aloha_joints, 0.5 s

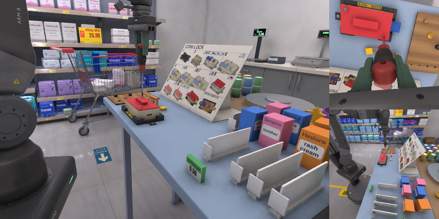R joints -51 19 73 0 88 16, 393 314 232, -1 0 -100, -58 81 0, 31. Torso joints 378. Base. Camera 370 -440 266, 14 93 -33, 99 -14 3
[-0.897, 0.338, 1.274, 0.003, 1.535, 0.277, 0.28, 0.378, 0.000, 0.000, 0.000]

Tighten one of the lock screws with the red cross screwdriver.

[-0.900, 0.335, 1.279, -0.008, 1.526, -0.923, 0.00, 0.378, 0.000, 0.000, 0.000]
